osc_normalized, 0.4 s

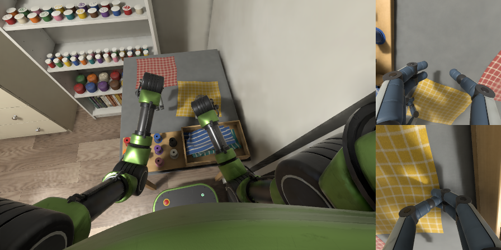R 519 -153 16, 5 0 -100, -97 24 -5, 0, tips 0 0 140, 12 -5 143, -12 -4 143. L 593 48 91, 0 0 -100, 99 12 0, 43, tips 0 31 145, 12 -29 147, -12 -29 146. Base. Camera 94 -12 807, 43 -8 -90, -18 -98 0

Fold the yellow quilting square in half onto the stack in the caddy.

[0.159, -0.207, 0.124, 0.010, 0.046, -0.031, 0.71, 0.000, -0.277, 0.110, 0.000, 0.282, 0.089, 0.000, 0.258, 0.080, 0.132, -0.243, -0.011, 0.003, 0.004, -0.106, 0.41, 0.000, -0.006, -0.002, 0.000, 0.000, -0.001, 0.000, -0.001, -0.001, 0.000, 0.000, 0.000]
